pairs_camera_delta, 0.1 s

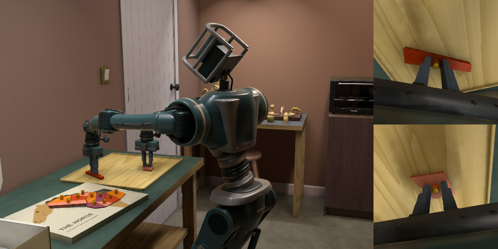R -191 195 2028, 1 98 19, 93 6 -37, 22. L -433 215 1944, 2 98 20, 64 15 -76, 22. Base. Camera 616, -2 -98 -20

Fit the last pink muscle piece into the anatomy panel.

R: position x=+0 y=-1 z=+0 grip=-22 | L: position x=+0 y=+0 z=+0 rotation rx=-0.5 ry=+0.0 rz=+0.1 grip=-22 | base forward=+0 left=+0 turn_left=+0.0
